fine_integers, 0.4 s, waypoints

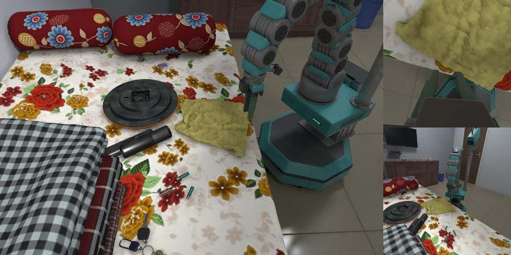R 495 68 90, 0 0 -100, -26 -97 0, 28. Camera 1035 641 771, -34 -62 -70, -87 49 -1
49547,6820,8965,31138,-4078,1,2790

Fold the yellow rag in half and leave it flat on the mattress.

49556,6769,8524,31141,-4201,-19,2490
